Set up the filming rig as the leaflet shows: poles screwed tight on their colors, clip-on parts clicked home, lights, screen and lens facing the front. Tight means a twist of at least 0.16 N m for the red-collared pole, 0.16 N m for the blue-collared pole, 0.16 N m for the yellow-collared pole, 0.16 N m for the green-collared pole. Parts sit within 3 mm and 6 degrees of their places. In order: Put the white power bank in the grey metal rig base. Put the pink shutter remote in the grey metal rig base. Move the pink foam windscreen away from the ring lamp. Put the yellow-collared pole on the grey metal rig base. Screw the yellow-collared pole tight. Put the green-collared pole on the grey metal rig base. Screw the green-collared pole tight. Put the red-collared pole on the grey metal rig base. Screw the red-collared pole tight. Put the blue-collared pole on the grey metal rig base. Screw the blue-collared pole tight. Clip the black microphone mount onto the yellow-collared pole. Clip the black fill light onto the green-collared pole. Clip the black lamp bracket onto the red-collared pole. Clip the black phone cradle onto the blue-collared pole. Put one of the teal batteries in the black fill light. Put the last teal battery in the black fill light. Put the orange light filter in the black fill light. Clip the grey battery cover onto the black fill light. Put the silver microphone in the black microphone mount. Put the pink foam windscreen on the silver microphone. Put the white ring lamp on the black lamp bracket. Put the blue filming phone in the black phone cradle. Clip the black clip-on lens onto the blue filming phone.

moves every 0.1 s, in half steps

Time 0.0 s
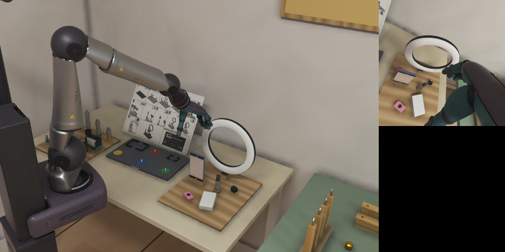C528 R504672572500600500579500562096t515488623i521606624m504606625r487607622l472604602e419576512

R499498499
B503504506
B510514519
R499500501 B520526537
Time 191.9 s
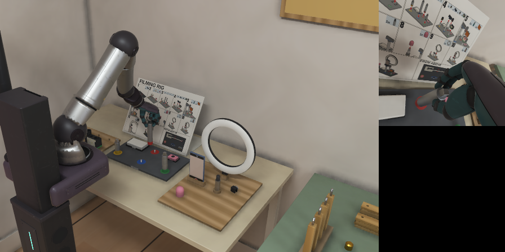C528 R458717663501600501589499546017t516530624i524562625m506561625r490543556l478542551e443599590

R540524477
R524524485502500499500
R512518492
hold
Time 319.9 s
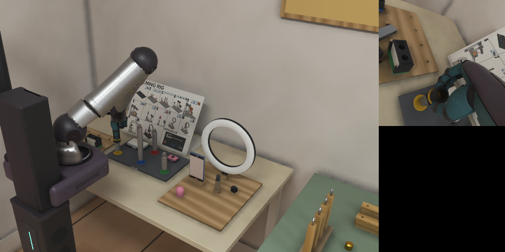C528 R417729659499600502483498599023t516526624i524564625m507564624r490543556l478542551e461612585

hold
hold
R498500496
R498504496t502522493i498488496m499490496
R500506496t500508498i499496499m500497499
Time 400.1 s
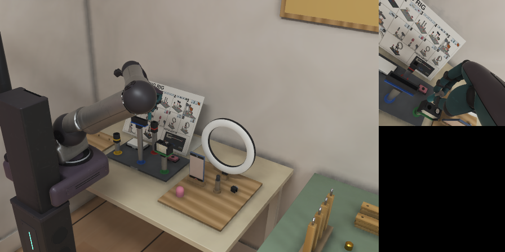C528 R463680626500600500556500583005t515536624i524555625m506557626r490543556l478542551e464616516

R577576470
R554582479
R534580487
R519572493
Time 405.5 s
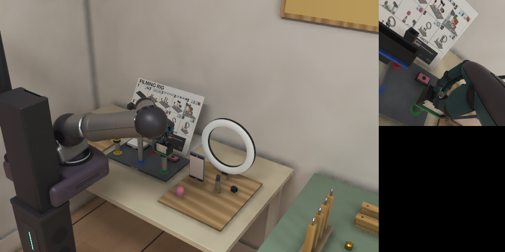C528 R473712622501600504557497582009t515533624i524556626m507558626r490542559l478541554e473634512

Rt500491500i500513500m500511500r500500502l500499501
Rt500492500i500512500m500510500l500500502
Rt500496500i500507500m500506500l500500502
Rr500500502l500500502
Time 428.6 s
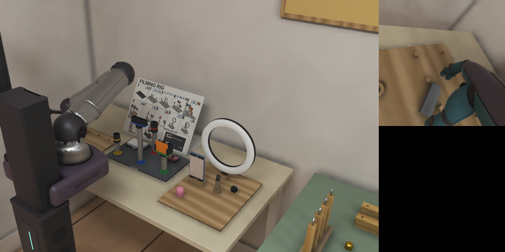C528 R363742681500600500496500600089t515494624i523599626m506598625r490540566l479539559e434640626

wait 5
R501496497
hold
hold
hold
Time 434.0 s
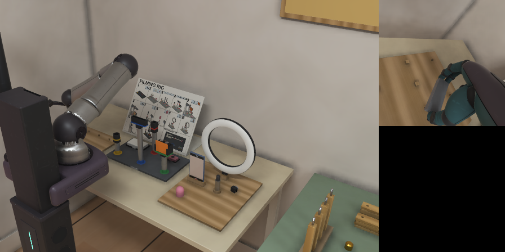C528 R366726679498600506493494600064t515507625i524586626m506586625r490542556l478542551e439630620

R562394463520490503500e569426411
R572400456522488504500e576430394
R582410449522486504500e580440380
R587418446521482502500e580448367
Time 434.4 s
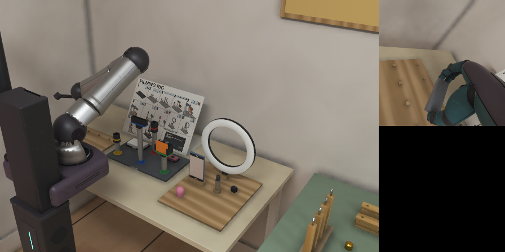C528 R379709672495598519486481597064t515507625i524586626m506586625r490542556l478542551e452617603

R593426445521480501500
R597434443517478498500
R600442444512476496500
R600446444508476494500
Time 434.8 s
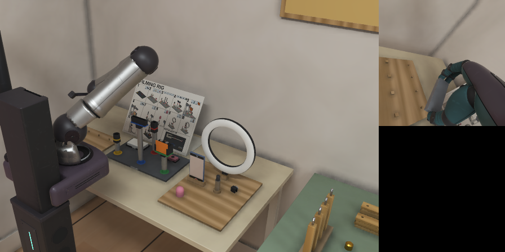C528 R393699665494596527475472593064t515507625i524586626m506586625r490542556l478542551e462608577

R600452444503474492500
R600454444498474492500
R600458446491472491500
R601460448486472491500
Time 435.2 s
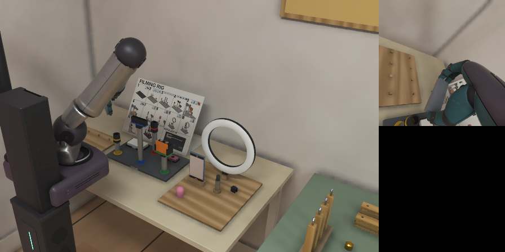C528 R413690654495597525458475587064t515507625i524586626m506586625r490542556l478542551e454595554

R602464450481472489500e391426464
R601466448479472490500e410446483
R603468447478472491500
R607470445478470493500
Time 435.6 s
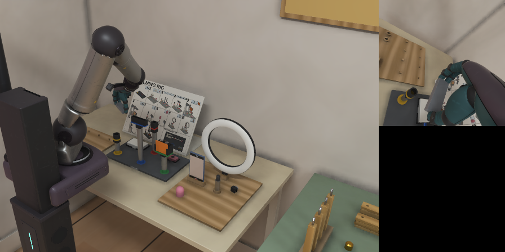C528 R430684645497599513442487581064t515507625i524586626m506586625r490542556l478542551e438585548

R608474444479472495500
R608480444482472496500
R608488444487472496500
R610498443489474497500
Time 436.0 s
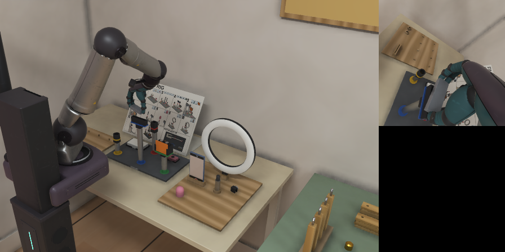C528 R449681635498600504429496570064t515507625i524586626m506586625r490542556l478542551e440585547

R610512443492476497500
R608526444493478499500
R600546449496480500500
R588562452497484499500
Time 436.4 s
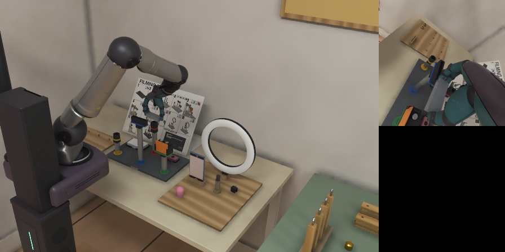C528 R465685626498600500421499562064t515507625i524586626m506586625r490542556l478542551e450592546

R567576463497488499500
R547580473
R528576484500496500500
R515568490
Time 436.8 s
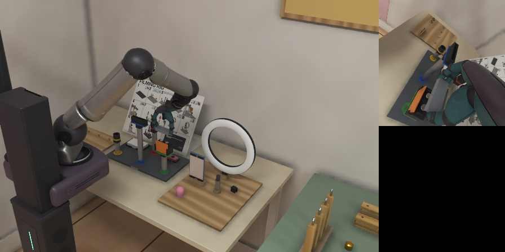C528 R476700621498600499418499557064t515507625i524586626m506586625r490542556l478542551e461601546

R506556495
R501542497
R499524498
R497510499
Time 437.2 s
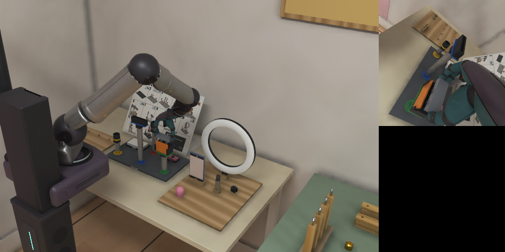C528 R476707620498600499418499557064t515507625i524586626m506586625r490542556l478542551e465605546

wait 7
R497500499
hold
hold
R497508499499498498500
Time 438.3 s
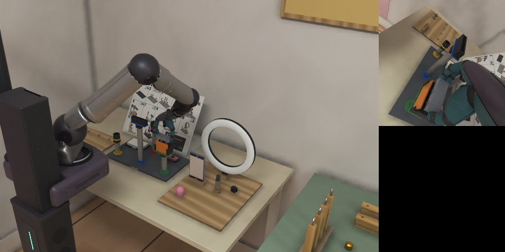C528 R476707620498600500418499557064t515507625i524586626m506586625r490542556l478542551e465605546

R497516499
R497518499
R497512499
R497508499
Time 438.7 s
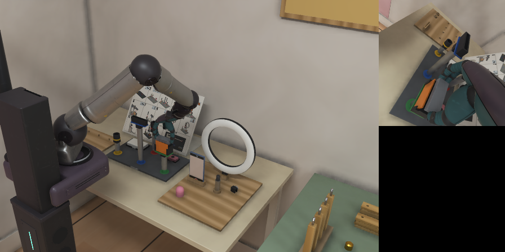C528 R476710620499600499417500556064t515507625i524586626m506586625r490542556l478542551e466606547

R497506499
R497508499
R499508498
R499506498
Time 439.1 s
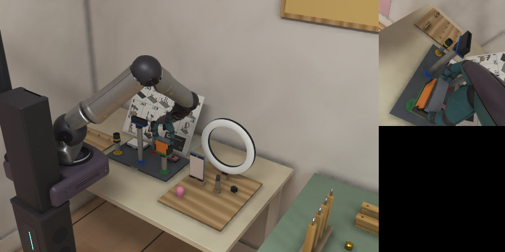C528 R476711620499600499417500556064t515506624i524586626m506586625r490542556l478542551e466607547

hold
hold
R497500499
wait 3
R499504498
R499510498i498485498m501485497r500501500
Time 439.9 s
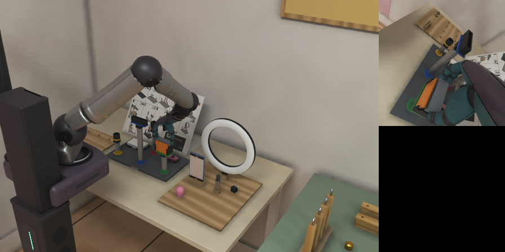C528 R476712620499600499417500556064t515506624i524586626m506586625r490542556l478542551e467607547

R499514498
R499518498
R499522498
R499526498
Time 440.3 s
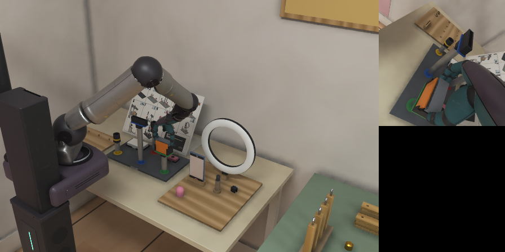C528 R476713620499600499417500556064t515506624i523585625m507584624r490543556l478542551e467608548

Rt502531496i500487499m499486498
hold
R501522497
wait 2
R501514497
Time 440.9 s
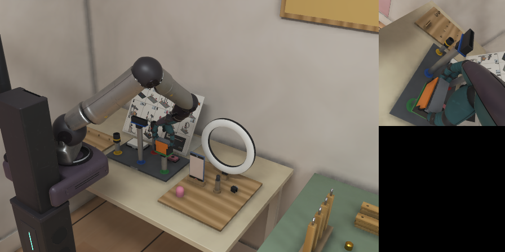C528 R476713621499600499417500556064t515505624i524584625m507584624r490543556l478542551e467608548

R501506497
R501500497
R501494497
R499494498
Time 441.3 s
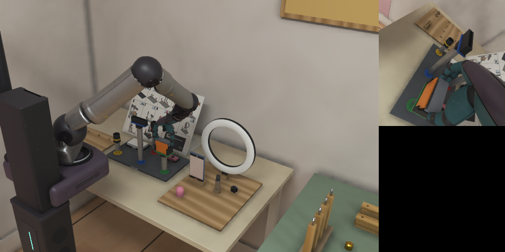C528 R476713620499600499417500556064t515506624i524585625m507585625r490543556l478542551e467608548

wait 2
R499500498
R499504498t501523499i499490500m499489499
Rt500508500i500496500m500496500
R499504498t500499500i500501500m500501500
Rt500497500i500503500m500503500
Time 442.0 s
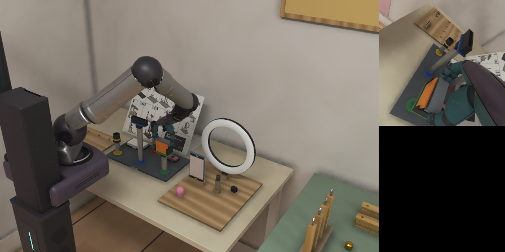C528 R476713620499600499417500556066t515505624i524586625m507586625r490543556l478542551e467608548

Rt500495500i500505500m500505500
Rt500491500i500511500m500510500r500499502l500498503
Rt500494500i500508500m500508500r500498506l500499503
Rt500498500i500504500m500504500r500499504l501498505
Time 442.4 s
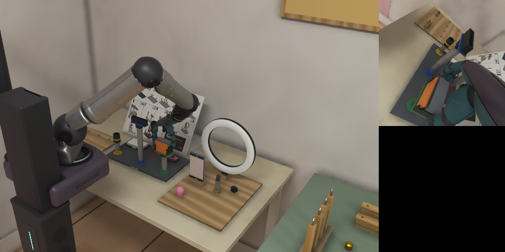C528 R476713620499600499417500556085t515496624i524597625m507596625r490541560l478541554e467608548

Rl501499502
R497494499i500499500r500500502l500500502
R497488499t500501500l500500502
R497482499r500500502
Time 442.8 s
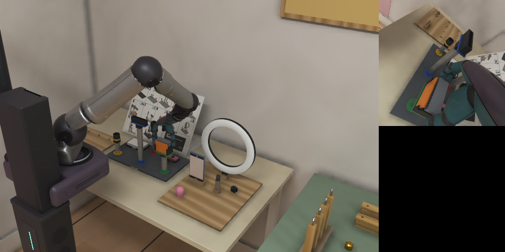C528 R476712620499600499417500556083t515497624i524596625m507596625r490541562l478540557e467608548

R499478498r500500502l500500502
R499476498r500500502
R499476498r500500502l501500501
R499480498l501500501
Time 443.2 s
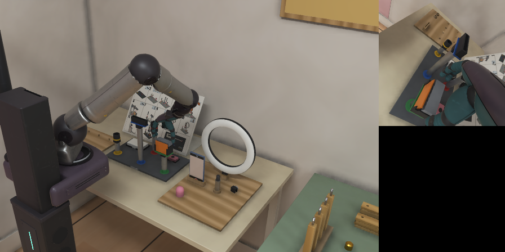C528 R476709620499600499417500556083t515498624i524596625m507596625r490541565l478540558e465606547

R497484499r500499501
Rr500499501l500499501
hold
hold
hold
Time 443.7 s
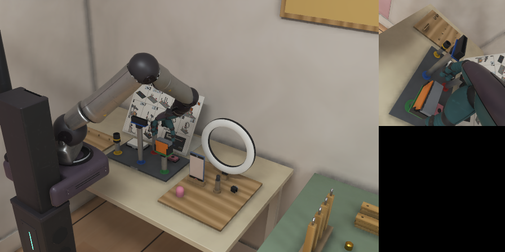C528 R476707620499600499417500556083t515498624i524596625m507596625r490540566l478539559e464605547

R508486494500504500500t500512500i500487500m500488500
R519474488499508498500
R536470477499516498500t500512500i500487500m500488500
R549476468500522500500t500511500i500493500m500488500
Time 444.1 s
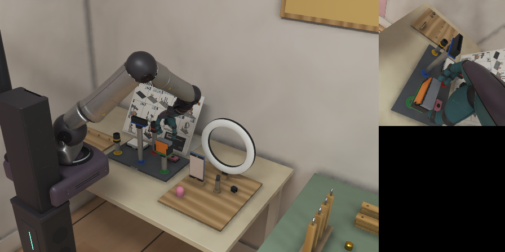C528 R480703618500600499421500561056t515511624i524581625m507583625r490540566l478539560e463603545

R564486458500532500500t500510500i500495500m500495500
R573492454502540499500t500503500i500495500m500495500
R576498452501548497500t500503500m500497500
R575502453500550500500i500498500
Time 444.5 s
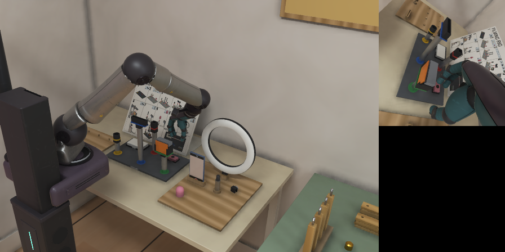C528 R492702610500600499438500578043t515517624i524576625m507575625r490540566l478539559e461602539

R572504456500552500500t501512498i499495499m499494499r500501498l501500498
R572504456500552500500t500503500i500498500m500498500r500501500l501500500
R569504455499554498500t500498500i500500501m500501500r500500501
R569506455499554498500i500502501l500500501
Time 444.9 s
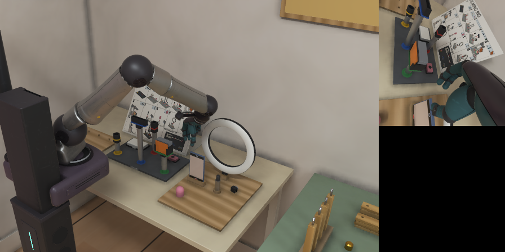C528 R505703603499600499466500594038t515521624i524574626m506573625r490540566l479539559e461602535

R567508456499554498500i500501500
R568512458501552497500
R569516455501552497500
R571522454499550498500
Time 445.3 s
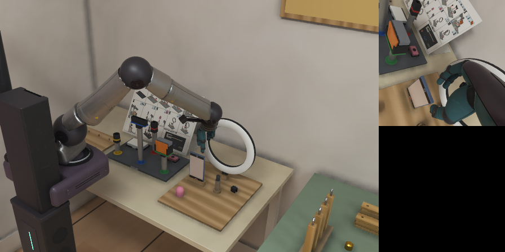C528 R517706595499600499497500600041t515519624i524575625m506575625r490540566l479539560e460603532

R571532454499548498500
R570542457499544498500
R561552462499536498500
R551558467499528498500
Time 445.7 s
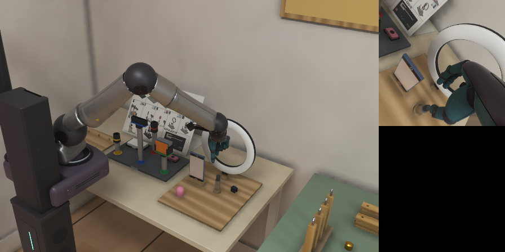C528 R529713588499600499521501598041t515519624i524575625m506575625r490540566l479539560e463607530

R536560477499518498500
R523560484501512497500
R512550492
R504540495500504500500
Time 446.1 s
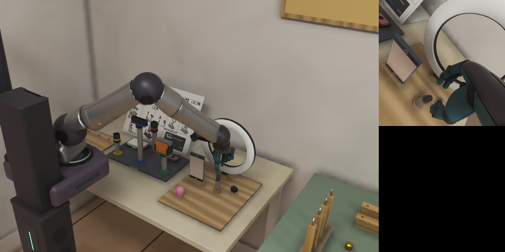C528 R534723585500600499528501596041t515519624i524575625m506575625r490540566l479539560e468614529

R499522498
hold
hold
hold
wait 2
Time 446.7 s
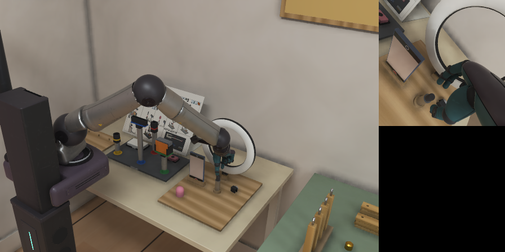C528 R534726585499600499529501596041t515519624i524575625m506575625r490540566l479539560e470616529

R498512501502500499500
R496526502504500498500
R496542500
R496548500
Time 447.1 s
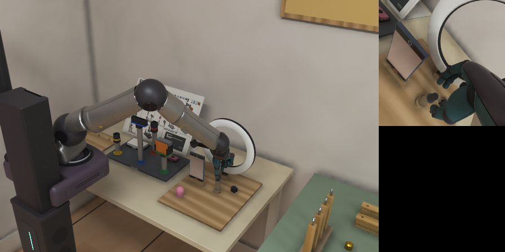C528 R533730586500600500529500596041t515519624i524575625m506575625r490540566l479539560e471619527

R497550499
R497548499
R497540499
R497530499499500498500
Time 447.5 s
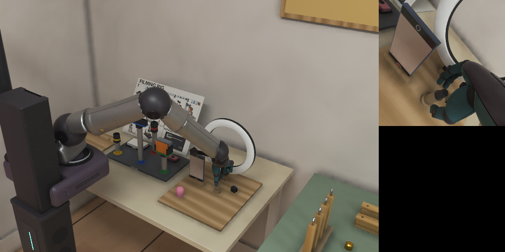C528 R533739586500600501529500596041t515519624i524575625m506575625r490540566l479539560e474625526

hold
R498506501
hold
Rt500505500i500495500m500496500
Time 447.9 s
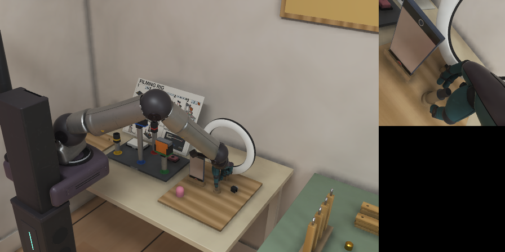C528 R534740586500600500529500596041t515519624i524575625m506575625r490540566l479539560e475626526

hold
R497498499t500505500i500495500m500496500
Rt500504500i500495500m500496500
Rt500503500i500495500m500496500
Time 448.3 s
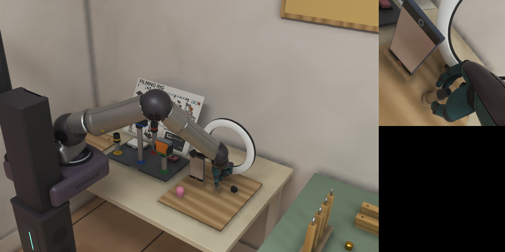C528 R534740586500600500529500596028t515525624i524567625m506569625r490540566l479539560e475626526

Rt500503500i500495500m500496500
Rt500504500i500495500m500496500
Ri500495500m500496500
Rt499504500i500495500m500496500
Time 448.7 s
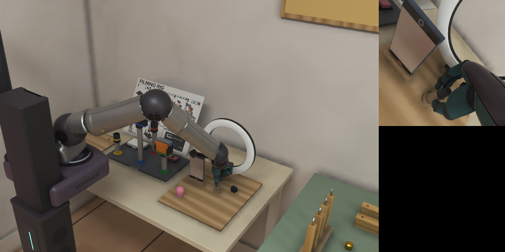C528 R534740586500600500529500596020t516528624i524562626m506564625r490540566l479539560e475626526

Rt499499500i500495500m500496500
Rt500499500i500500499m500496500
Ri500501499m500496500
Rm500495500
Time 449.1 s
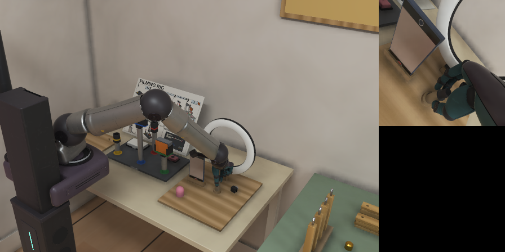C528 R534740586500600500529500596018t515527625i524561625m506559625r490540566l479539560e475626526

Rt500505499i499498500m500499499
Rt501512497i499495499m500498498r500500497l500501498
Rt501514497i499494499m500497498l501500497
Ri499494498m499494498r500500497l501500497
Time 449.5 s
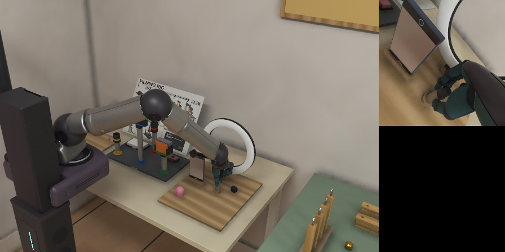C528 R534740586500600500529500596015t515530624i524560625m507560625r490540564l479539558e475626526

R497494499t501513496i499493497m499493497r500500497l501500498
R497488499r500500497l500500498
R497480499i499493498r500500497l500500498
R497472499r500500497l500500498
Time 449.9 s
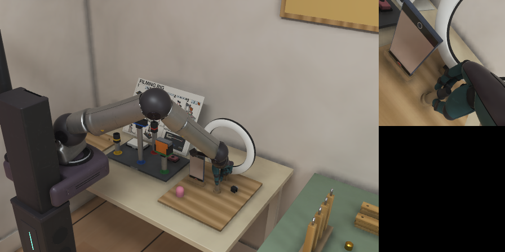C528 R533739586500600500529500596014t515530624i524560625m506559625r490540560l479539555e474625526

R497466499
R498464501t500512497m500495498r500501497l500501498
R498468501
R498474501
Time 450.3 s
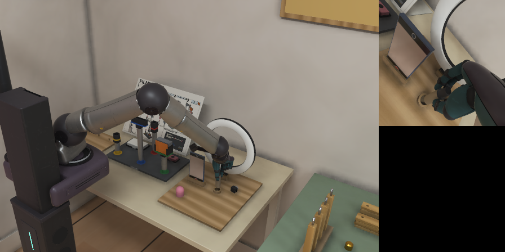C528 R534733586501600500529500596015t515530624i524560625m506559625r490541557l479540552e473622527

R497484499r500501499l500501499
hold
hold
Rr499501499l500501499
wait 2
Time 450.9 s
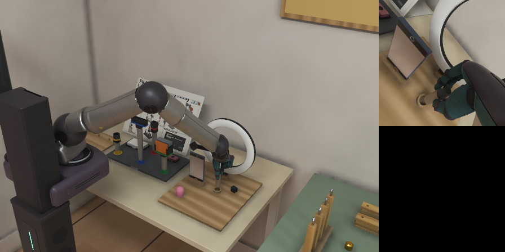C528 R534732586500600500529500596015t514530624i524560625m506559625r490542556l478542551e472620527

R496478500
R494458501
R493432504
R488416506
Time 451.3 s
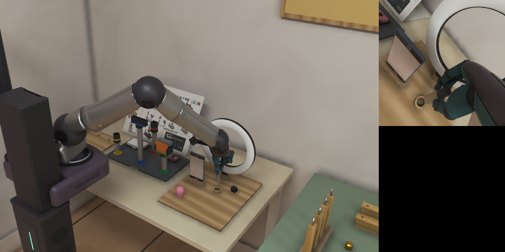C528 R533724586501600500529500596015t514530624i524560625m506559625r490542556l478542551e470616527

R477396512
R464384518t501514496i498492497r500501500e440418524
R451380527500498500500t502516495m500493497
R442384536t502517495i498490497m500492497
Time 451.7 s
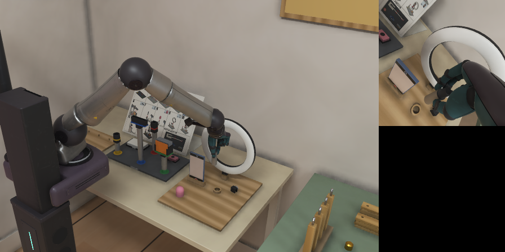C528 R527705589501600500529500596014t514530624i523559625m506559625r490543556l478542551e460603530

R430392543501496502500t502518494m500492496
R419400548501496502500i498490496
R409412554501494502500
R403420557
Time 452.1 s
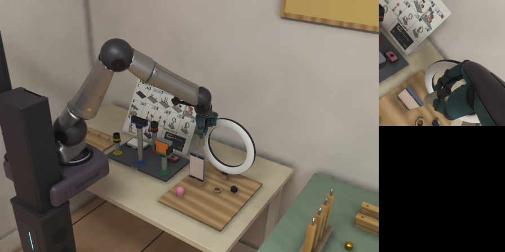C528 R514689598500600501526499597014t514530624i523559625m506559624r490543556l478542551e446590535

R398432559501494502500
R395438563501494502500
R392448565501494502500
R390452566500494500500
